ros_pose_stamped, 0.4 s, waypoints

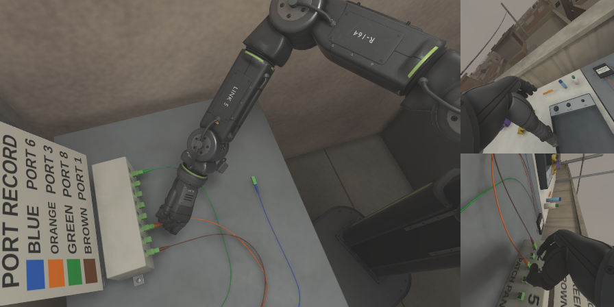R 490 -448 78, 58 -32 -75, 54 84 6, 9, tips 14 24 91, 14 55 91, 6 36 62, -8 34 53, -18 33 48. L 507 91 475, 0 0 -100, -100 0 0, 81, tips 13 10 103, 18 -89 104, 3 -90 105, -11 -90 102, -24 -88 86. Base. Camera 495 -247 744, -30 -32 -90, -79 62 4
right_pose: {position: {x: 0.4905, y: -0.4482, z: 0.0779}, orientation: {x: 0.277, y: 0.893, z: -0.073, w: 0.347}}
right_gripper: {position: 0.0093}
right_thumb: {thumb_x: 0.0143, thumb_y: 0.0238, thumb_z: 0.0906}
right_index: {index_x: 0.0145, index_y: 0.0549, index_z: 0.0915}
right_middle: {middle_x: 0.0056, middle_y: 0.0364, middle_z: 0.0620}
right_ring: {ring_x: -0.0082, ring_y: 0.0337, ring_z: 0.0532}
right_little: {little_x: -0.0183, little_y: 0.0332, little_z: 0.0475}
left_pose: {position: {x: 0.5075, y: 0.0911, z: 0.4751}, orientation: {x: 0.707, y: -0.707, z: -0.001, w: 0.000}}
left_gripper: {position: 0.0806}
left_thumb: {thumb_x: 0.0126, thumb_y: 0.0103, thumb_z: 0.1033}
left_index: {index_x: 0.0177, index_y: -0.0890, index_z: 0.1043}
left_middle: {middle_x: 0.0033, middle_y: -0.0895, middle_z: 0.1053}
left_ring: {ring_x: -0.0105, ring_y: -0.0901, ring_z: 0.1021}
left_little: {little_x: -0.0237, little_y: -0.0879, little_z: 0.0857}
base: {forward: 0.0000, left: 0.0000, turn_left: 0.000}

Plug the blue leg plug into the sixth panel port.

right_pose: {position: {x: 0.3960, y: -0.4319, z: 0.0917}, orientation: {x: 0.476, y: 0.803, z: -0.159, w: 0.321}}
right_gripper: {position: 0.0101}
right_thumb: {thumb_x: 0.0150, thumb_y: 0.0234, thumb_z: 0.0906}
right_index: {index_x: 0.0141, index_y: 0.0549, index_z: 0.0914}
right_middle: {middle_x: 0.0056, middle_y: 0.0365, middle_z: 0.0624}
right_ring: {ring_x: -0.0082, ring_y: 0.0337, ring_z: 0.0552}
right_little: {little_x: -0.0174, little_y: 0.0332, little_z: 0.0494}
left_pose: {position: {x: 0.5075, y: 0.0909, z: 0.4751}, orientation: {x: 0.707, y: -0.707, z: -0.001, w: 0.000}}
